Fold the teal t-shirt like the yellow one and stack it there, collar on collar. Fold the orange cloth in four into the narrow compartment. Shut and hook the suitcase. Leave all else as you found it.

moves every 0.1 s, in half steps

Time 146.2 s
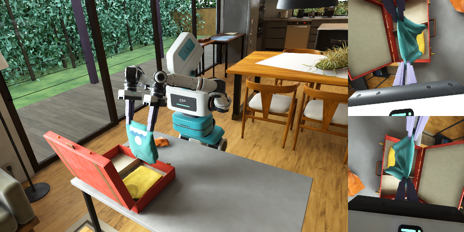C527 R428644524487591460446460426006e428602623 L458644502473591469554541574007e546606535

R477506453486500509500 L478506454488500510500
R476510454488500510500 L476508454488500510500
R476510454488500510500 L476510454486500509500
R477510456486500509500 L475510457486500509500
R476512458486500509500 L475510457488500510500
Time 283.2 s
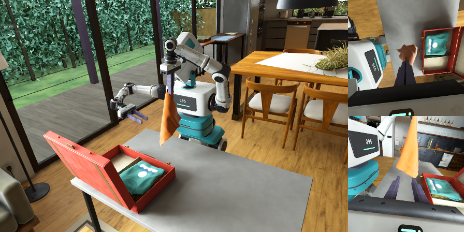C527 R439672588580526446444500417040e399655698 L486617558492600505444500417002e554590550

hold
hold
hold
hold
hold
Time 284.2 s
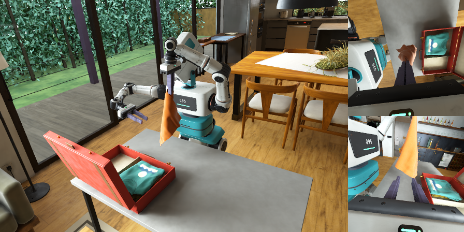C527 R439672588580526446444500417040e399655698 L486617558492600505444500417002e554590550

hold
hold
hold
hold
hold
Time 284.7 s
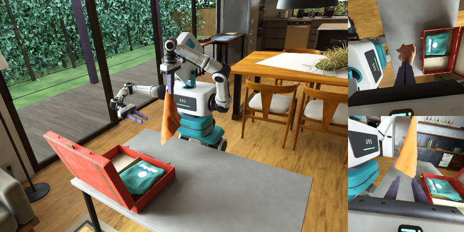C527 R439672588580526446444500417040e399655698 L486617558492600505444500417002e554590550

hold
hold
hold
hold
hold
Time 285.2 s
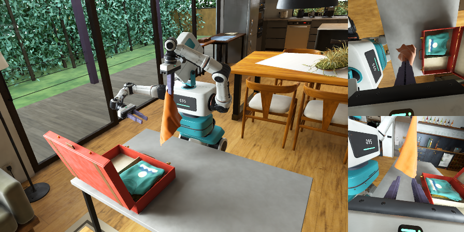C527 R439672588580526446444500417040e399655698 L486617558492600505444500417002e554590550

hold
hold
hold
hold
hold
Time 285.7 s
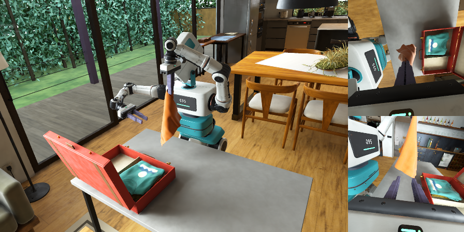C527 R439672588580526446444500417040e399655698 L486617558492600505444500417002e554590550

hold
hold
hold
hold
hold
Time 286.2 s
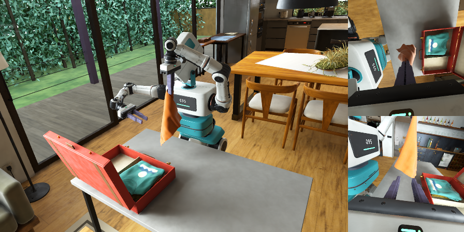C527 R439672588580526446444500417040e399655698 L486617558492600505444500417002e554590550

hold
hold
hold
hold
hold
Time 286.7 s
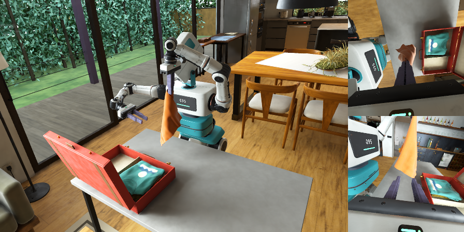C527 R439672588580526446444500417040e399655698 L486617558492600505444500417002e554590550

hold
hold
hold
hold
hold
hold
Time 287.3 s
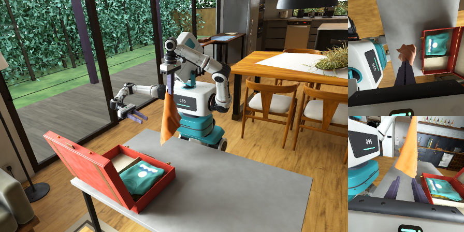C527 R439672588580526446444500417040e399655698 L486617558492600505444500417002e554590550

hold
hold
hold
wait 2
L498498497496504498500
L496498493492510498500e495490518
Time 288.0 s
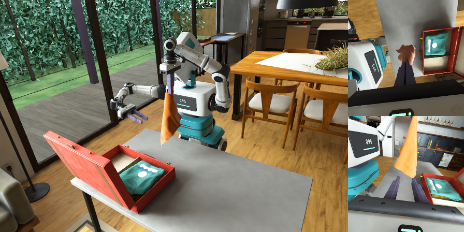C527 R439672588580526446444500417040e399655698 L486617557493600503442499419002e554590550

L493498493486516497500e495484527
L494494490482520497500e492486529
L491494486481524496500e489488528
L488494484479526497500e488490526
L489494486479526497500e489492521
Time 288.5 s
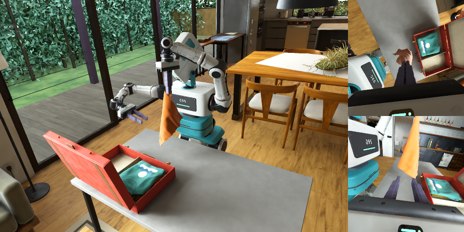C527 R439672588580526446444500417040e399655698 L483615554496599487426488434002e551587558

L490496485479526497500e492494514
L490496485481526496500e493494511
L489494486481526496500e494496509
L489494486481526496500
L490496488482526497500
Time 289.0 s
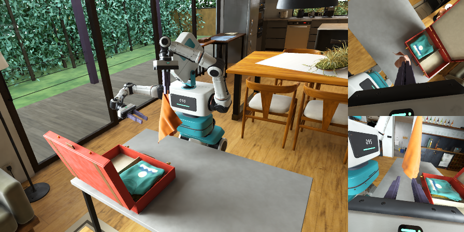C527 R439672588580526446444500417040e399655698 L480614550495595470411482458002e549586561

L491496486482524497500
L491494486483524499500
L489494486485526498500
L490494485485526498500
L491496486483526499500
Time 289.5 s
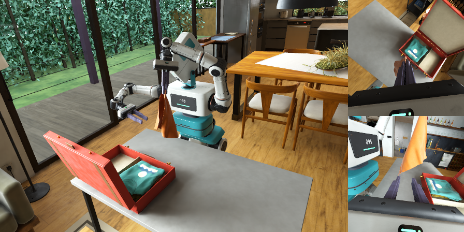C527 R439672588580526446444500417040e399655698 L478613546488589457404479484002e552585560

L490496488481526500500
L490496488483526499500
L491494486483526499500
L491496486481526500500e523498495
L493496488481526500500
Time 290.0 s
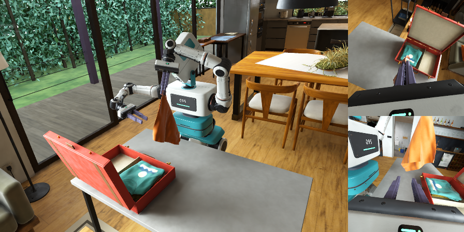C527 R439672588580526446444500417040e399655698 L475612542476581446403480512002e557585558

L491494489480526498500
L490494488480526498500
L491496486481526500500
L493498488479526501500
L493496488477528500500
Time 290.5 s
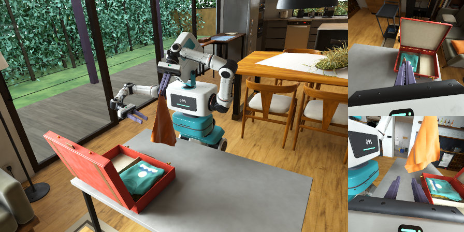C527 R439672588580526446444500417040e399655698 L473611539462569439409485540002e564587554

L491496489477528500500
L493496488479526501500
L494496490481522500500
L496498493486518500500
L495498496488514500500
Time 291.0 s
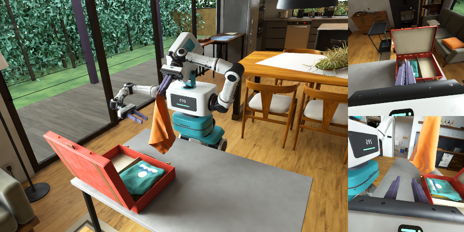C527 R439672588580526446444500417040e399655698 L471610536449558437420495560002e571590549

hold
hold
hold
hold
hold
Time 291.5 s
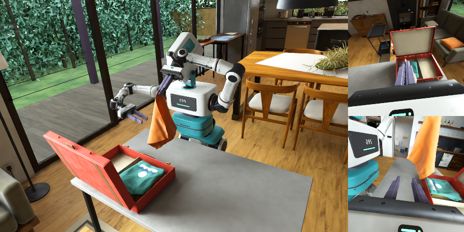C527 R439672588580526446444500417040e399655698 L471609536447557437421495561002e572591548

hold
hold
hold
hold
hold
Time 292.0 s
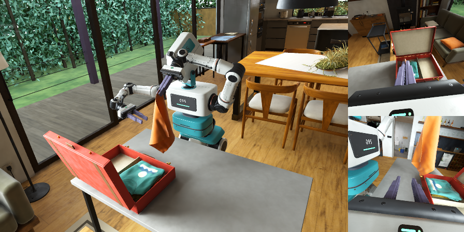C527 R439672588580526446444500417040e399655698 L471609536448557437421495561002e572591548

hold
hold
hold
hold
hold
